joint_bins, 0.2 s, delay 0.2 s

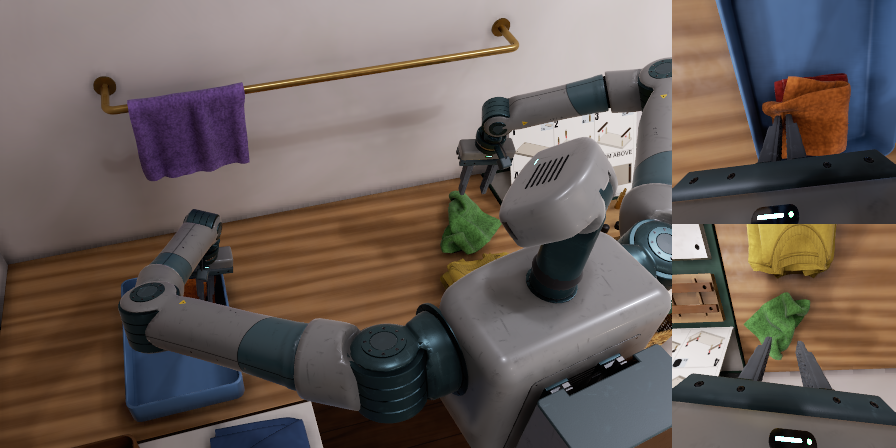R joints 104 49 -124 106 -95 62 -103, 615 -323 983, 14 -2 -99, 34 94 3, 46. L joints 72 45 -95 76 74 -73 26, 672 400 844, 2 12 -99, 17 98 13, 8. Torso joints 808. Base. Camera -296 489 2099, 62 -29 -73, -42 -91 0

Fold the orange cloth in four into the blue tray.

128 128 128 128 128 128 128 91 128 128 128 128 128 128 128 10 128 128 128 128
